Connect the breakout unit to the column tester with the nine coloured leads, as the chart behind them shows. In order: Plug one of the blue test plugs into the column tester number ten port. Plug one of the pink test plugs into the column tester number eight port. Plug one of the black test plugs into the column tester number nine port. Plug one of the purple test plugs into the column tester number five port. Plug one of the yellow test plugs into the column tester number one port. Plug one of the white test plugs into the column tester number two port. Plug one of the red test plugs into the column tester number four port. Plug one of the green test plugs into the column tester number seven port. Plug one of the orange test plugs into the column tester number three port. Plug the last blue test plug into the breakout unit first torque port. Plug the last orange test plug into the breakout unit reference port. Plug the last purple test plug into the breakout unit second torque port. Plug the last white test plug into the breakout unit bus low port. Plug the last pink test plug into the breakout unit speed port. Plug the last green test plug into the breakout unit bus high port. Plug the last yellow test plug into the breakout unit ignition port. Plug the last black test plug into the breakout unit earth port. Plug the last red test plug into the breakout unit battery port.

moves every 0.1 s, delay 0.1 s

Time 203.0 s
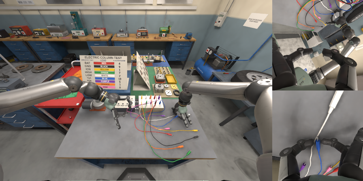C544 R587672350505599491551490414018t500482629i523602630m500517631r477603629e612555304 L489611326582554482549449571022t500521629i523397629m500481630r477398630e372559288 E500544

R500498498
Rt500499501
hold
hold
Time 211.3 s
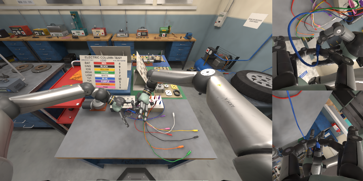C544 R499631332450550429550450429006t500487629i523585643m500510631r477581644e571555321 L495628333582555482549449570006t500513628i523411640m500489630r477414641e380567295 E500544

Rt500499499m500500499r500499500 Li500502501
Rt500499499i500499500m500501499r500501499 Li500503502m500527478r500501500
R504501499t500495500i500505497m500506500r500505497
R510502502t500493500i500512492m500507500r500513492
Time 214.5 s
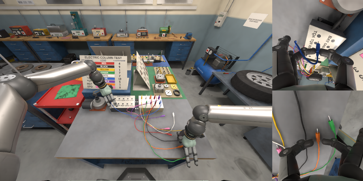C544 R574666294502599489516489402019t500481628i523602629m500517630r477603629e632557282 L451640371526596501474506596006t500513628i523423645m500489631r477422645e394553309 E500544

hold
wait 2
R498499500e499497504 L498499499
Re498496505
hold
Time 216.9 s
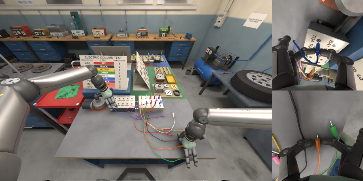C544 R576672294502600490516490402018t500481628i523602629m500517630r477603629e633559281 L451647371526596503474504596006t500513628i523423645m500489631r477422645e394557309 E500544

L500505499
L500505499
Rt500499502 L500506498
L500507498
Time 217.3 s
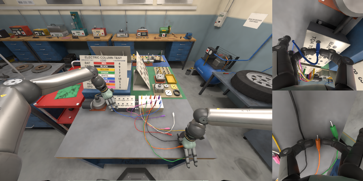C544 R576672294501600491516491402018t500482628i523602629m500517630r477603629e633559281 L451649372526596503474504597006t500513628i523423645m500489631r477422645e395558309 E500544

Rt500499502 L499508499
L499508499e504500502
L499510498e504501503
Rt500499502 L499511498e503505501
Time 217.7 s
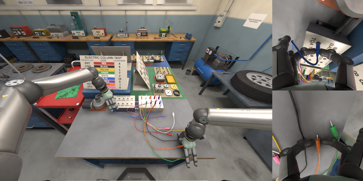C544 R576672295501600491516491402018t500482628i523602629m500517630r477603629e633559282 L451651372527596503474504597006t500513628i523423645m500489630r477422645e395559310 E500544

R500500500500500500500 L499500500500500500500e502499502
Rt500499503 L500496500e501498501
hold
hold
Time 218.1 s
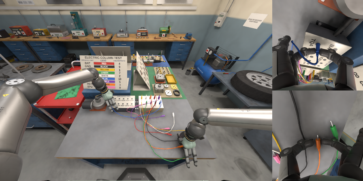C544 R576672294501600491516491402017t500482629i523602629m500517630r477603629e633559281 L451652372526596503474504597006t500512628i523423645m500489631r477422645e395558309 E500544

Rt500497502
hold
L500498499
L500501498500500500500
L500505498
L500509498
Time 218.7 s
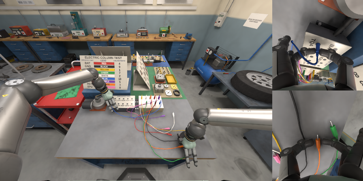C544 R576672294501600491516491402018t500482629i523602629m500517630r477603629e633559281 L451652372527596503474504597006t500512628i523423645m500489631r477422645e395559309 E500544

Rt500497501 L500512498
R499501500 L500509498
L499502498
L500500498
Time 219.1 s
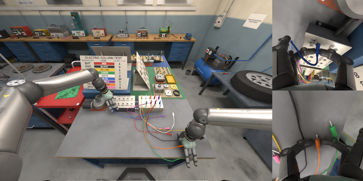C544 R576672295501600491516491402019t500481629i523602629m500517630r477603629e633559282 L451653372527596504474503597006t500512628i523423645m500489630r477422645e395559310 E500544

L500500498
Rt500498502
hold
Lt500483489m500527479
Rt500503500m500496500 Lt500492496m500515492
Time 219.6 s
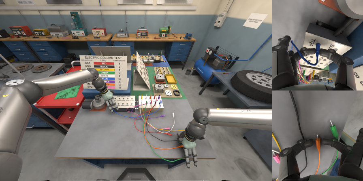C544 R576672294501600491516491402019t500481629i523602629m500517630r477603629e633559281 L451652372527596503474504596006t500512628i523423645m500489631r477422645e395559309 E500544

Rt500505500m500495500 L500500498500501500500t500501500m500501500
R500500499500501500500m500495500 Lm500500501
Rt500504500m500495500 Lt500501500m500499500
Rt500503500m500495500 L500500499t500501500m500499500
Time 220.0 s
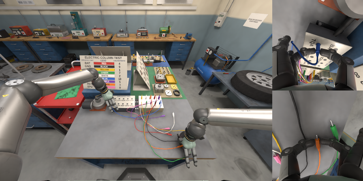C544 R576672294501600491515491402010t500485629i523602629m500513630r477603629e633559281 L451652371527596503475504597009t500514628i523423645m500488631r477422645e395559309 E500544

Rt500501500m500500501 L500498498t500501500m500499500
Rt500506496i500497502m500489493r500498501 L504496499t500505500i500497499m500494499r500497499
Rt500513492i500494505m500478485r500496504 L511495502t500508500i500487493m500493499r500487493
R500496499t500517488i500494505m500473478r500494505 L513489500501501499500i500484490r500483490
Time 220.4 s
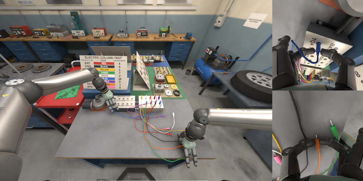C544 R576672294501600491515491402006t500487628i523601630m500510630r477601631e633559281 L453651371527596503475504597015t500517628i523421645m500485631r477420644e395559309 E500544

R500489499499500501500i500494505m500474480r500494505 L511478495502503498500t500503501i500484489m500498500r500484489
R499477499497499502500i500494505r500494505 L508465489503506496500i500487491r500490492
R498464499496499503500i500493505r500494505 L507455483504508494500i500491493r500492493
R492457503494499505500i500493504r500493505 L508458477505511492500t500499500i500495496
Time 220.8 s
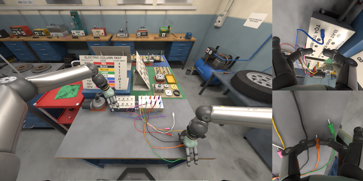C544 R575665294499599488516489402004t500488628i523594636m500509630r477595636e634557279 L457640369531595504481502598023t500521629i523401632m500481630r477403633e393555308 E500544

R482457508492499508500t500516489i500493504r500495503 L511469474506513490500i500497498r500496497
R470466515490498510500i500493504r500497502e488484520 L513479474506515489500
R461476521488498510500i500493504r500497502 L514483474506515488500
R456485523488498510500i500493504r500496502 L514486475506515488500
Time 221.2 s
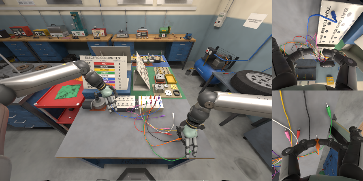C544 R566649300487596476520479404004t500488628i523585642m500509630r477589640e633550280 L463628359545589505501494600022t500521629i523397629m500481630r477397629e383553301 E500544

R454488522489498511500i500494503r500498501 L514486475507515488500
R454488522489498511500r500498501 L515484473507515488500
R454488521489498511500r500497502 L516484472507515489500
R455488521489498511500e465503532 L516486473507514489500
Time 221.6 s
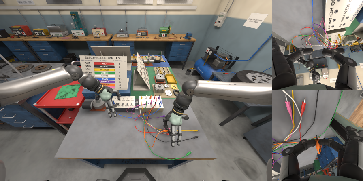C544 R546644309474588460527467410004t500488628i523579645m500509630r477585642e622550295 L470622348560580502520482596022t500521629i523398629m500481630r477397629e376555292 E500544

R455489522489498512500e462503530 L516486474507515489500e492502490
R455489523490498511500r500500499 L515486474506515489500e494500492
R455489522490498511500 L515485475506515488500
R454489522489498511500r500500499 L516485474507515488500
